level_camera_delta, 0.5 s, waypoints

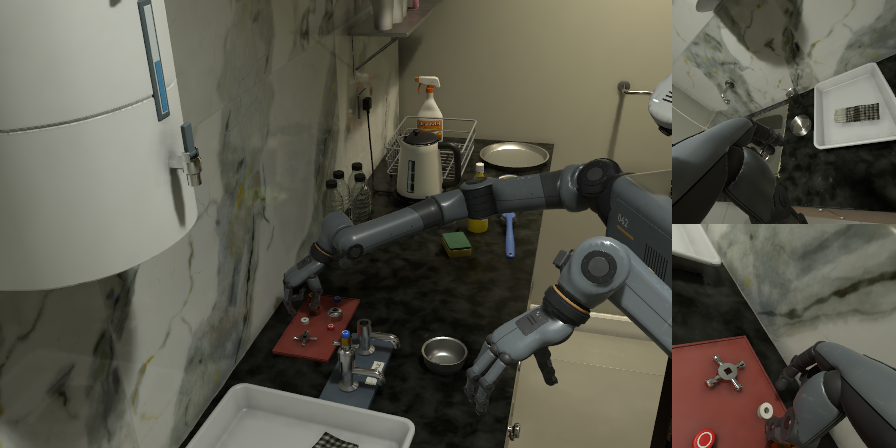R -135 983 1466, 0 100 -1, -98 0 -20, 20, tips 17 21 124, 26 71 125, 6 44 75, -13 40 67. L 219 686 802, 0 100 0, 98 0 19, 96, tips 17 13 122, 29 -106 123, 6 -107 125, -18 -107 121. Base. Camera 1895, -2 46 89, 100 5 0

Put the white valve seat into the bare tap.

R500528501500500500501t500500500i501500500m500500500r500500500 L500500500 B500500500
